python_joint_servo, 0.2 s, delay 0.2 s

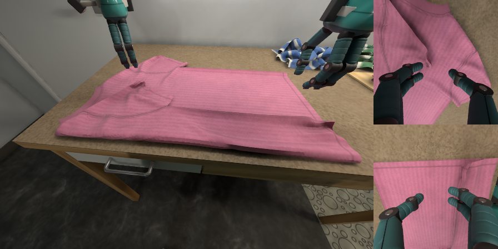R joints 74 59 -69 90 85 -84 -134, 500 -252 893, 0 0 -100, -100 0 0, 48, tips 0 -33 145, 12 32 146, -12 32 147. L joints 103 46 -114 71 -64 61 57, 559 213 894, 1 0 -100, 93 37 1, 50, tips 0 34 145, 12 -33 147, -12 -33 147. Torso joints 486. Base. Head 6 49. Camera 186 8 1040, 66 7 -75, 10 -100 0
right.servo_j([1.298, 1.034, -1.197, 1.569, 1.486, -1.459, -2.340])
right.gripper.move(0.048)
right.move_thumb(0.000, -0.033, 0.145)
right.move_index(0.012, 0.032, 0.146)
right.move_middle(-0.012, 0.032, 0.147)
left.servo_j([1.797, 0.810, -1.986, 1.247, -1.108, 1.072, 1.003])
left.gripper.move(0.050)
left.move_thumb(0.000, 0.034, 0.145)
left.move_index(0.012, -0.033, 0.147)
left.move_middle(-0.012, -0.033, 0.147)
torso.move(0.486)
base.move(0.000, 0.000, 0.000)
head.move(0.100, 0.851)

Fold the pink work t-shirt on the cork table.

right.servo_j([1.293, 1.027, -1.199, 1.576, 1.479, -1.455, -2.326])
right.move_thumb(0.000, -0.034, 0.145)
left.servo_j([1.762, 0.821, -1.939, 1.188, -1.124, 1.112, 0.694])
left.gripper.move(0.051)
head.move(0.101, 0.851)
